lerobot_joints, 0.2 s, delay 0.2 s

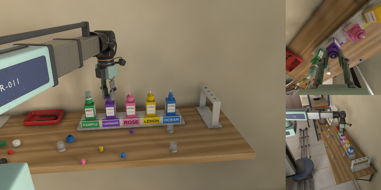R joints 19 88 115 115 0 -88 19, 700 -228 139, 0 0 -100, -62 -78 0, 28. Torso joints 702. Camera -198 -315 530, 91 -5 -40, -7 -100 -3
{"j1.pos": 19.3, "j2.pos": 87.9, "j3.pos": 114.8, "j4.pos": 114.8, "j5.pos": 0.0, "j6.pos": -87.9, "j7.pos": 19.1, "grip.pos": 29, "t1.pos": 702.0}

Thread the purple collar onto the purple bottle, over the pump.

{"j1.pos": 19.3, "j2.pos": 87.7, "j3.pos": 114.8, "j4.pos": 114.8, "j5.pos": 0.0, "j6.pos": -87.7, "j7.pos": 83.2, "grip.pos": 0, "t1.pos": 701.8}
